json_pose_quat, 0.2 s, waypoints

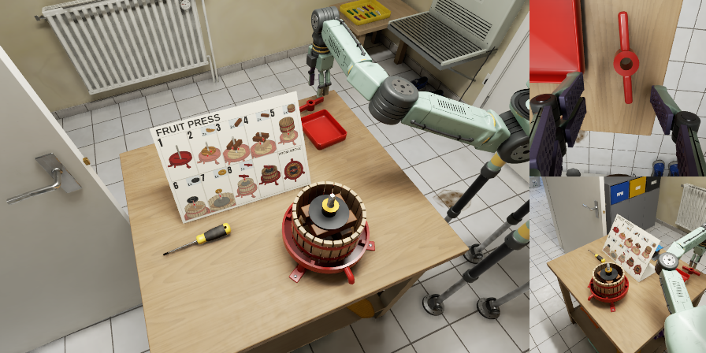R 757 -308 106, 2 2 -100, 56 -83 -1, 64. Base. Camera 795 683 857, 11 -60 -80, -99 -12 -4
{"arm": {"position": [0.757, -0.308, 0.106], "rotation": [0.006, -0.957, -0.291, -0.010], "gripper": 0.064}, "base": [0.000, 0.000, 0.000]}

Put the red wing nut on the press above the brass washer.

{"arm": {"position": [0.771, -0.308, 0.093], "rotation": [0.001, -0.943, -0.332, -0.002]}}
